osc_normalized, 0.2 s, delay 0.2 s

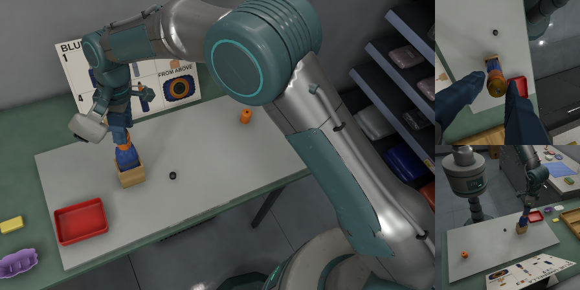R 648 107 282, -15 14 -98, -65 74 20, 41. Base. Camera 219 310 1015, 30 -43 -85, -69 -71 12

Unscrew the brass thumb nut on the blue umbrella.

[0.049, -0.006, -0.001, 0.000, -0.010, -0.710, 0.09, 0.000, 0.000, 0.000]
